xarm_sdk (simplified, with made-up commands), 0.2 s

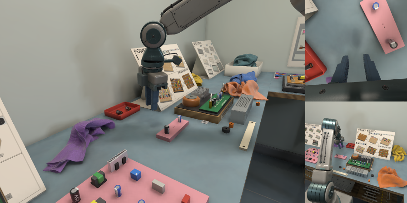R 639 218 893, 13 -6 -99, -90 42 -14, 28. Base. Camera 309 660 1105, 56 -76 -35, -81 -58 -4
arm.set_servo_cartesian([639.4, 217.8, 892.5, -171.9, -0.2, -115.2])
arm.set_gripper_position(214)
base.move(0.0, 0.0, 0.0)

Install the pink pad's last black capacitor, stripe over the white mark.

arm.set_servo_cartesian([600.3, 229.9, 891.5, -178.0, -0.6, -98.2])
base.move(0.0, -0.1, 0.0)
